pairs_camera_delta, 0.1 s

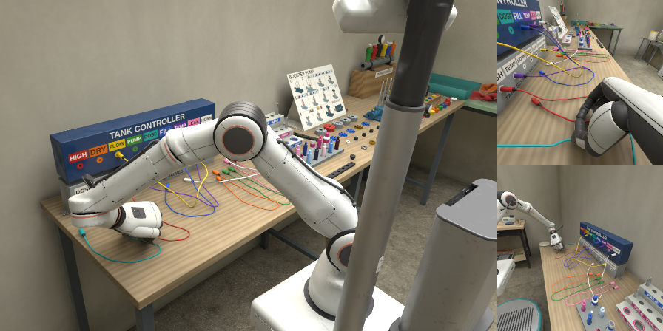R -336 197 1166, -29 54 79, 87 -18 45, 0, tips 25 56 155, 27 73 157, 9 64 89, -14 61 80, -31 59 72. Base. Camera 746, 6 -88 -46

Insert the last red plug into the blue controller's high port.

position x=+8 y=+15 z=-28 rotation rx=-0.2 ry=+2.7 rz=+1.3 thumb thumb_x=+0 thumb_y=+8 thumb_z=-4 index index_x=+2 index_y=-8 index_z=-5 middle middle_x=+0 middle_y=+0 middle_z=+0 ring ring_x=+0 ring_y=+0 ring_z=-1 little little_x=+1 little_y=+0 little_z=+0 | base forward=+0 left=+0 turn_left=+0.0
